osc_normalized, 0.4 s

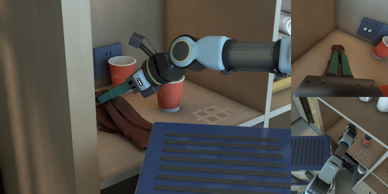R 569 431 69, 23 81 -54, 96 -27 -1, 8. Camera -443 196 528, 90 13 -41, 13 -99 -1

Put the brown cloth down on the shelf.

[0.084, 0.190, -0.192, 0.000, 0.000, 0.000, 0.85]
